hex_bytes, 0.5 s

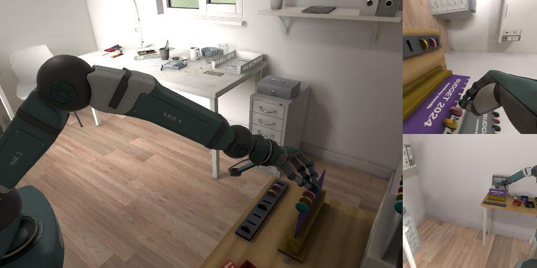R 247 488 533, 61 68 -41, 59 -5 80, 1, tips 15 39 124, 21 53 126, 4 55 125. Base. Camera 659, -3 52 85, 100 5 0

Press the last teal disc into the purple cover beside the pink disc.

8687F9870800800800FFF800800800800800800800800800800800800
